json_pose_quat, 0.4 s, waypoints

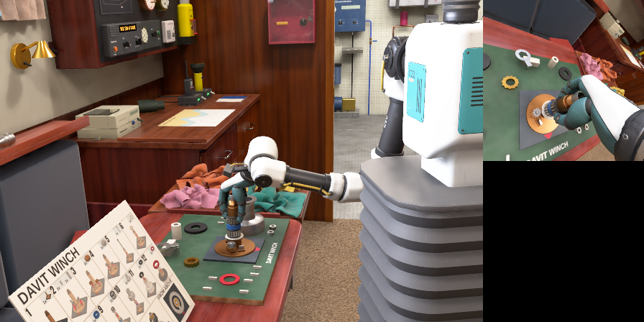R 427 -361 124, 2 1 -100, 61 -79 1, 33, tips 15 22 124, 24 69 126, 6 70 125, -10 43 56, -22 41 51. Base. Camera 478 971 677, -6 -96 -28, -100 7 -4
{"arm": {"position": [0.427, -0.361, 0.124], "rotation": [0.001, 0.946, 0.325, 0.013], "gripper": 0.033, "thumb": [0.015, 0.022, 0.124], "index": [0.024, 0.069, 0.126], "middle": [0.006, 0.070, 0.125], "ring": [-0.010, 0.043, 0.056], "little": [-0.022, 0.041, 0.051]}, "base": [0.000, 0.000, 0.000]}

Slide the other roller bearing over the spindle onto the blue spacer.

{"arm": {"position": [0.427, -0.362, 0.124], "rotation": [0.000, 0.943, 0.333, 0.013], "gripper": 0.035, "thumb": [0.015, 0.019, 0.124], "index": [0.024, 0.071, 0.126], "middle": [0.006, 0.072, 0.125]}}
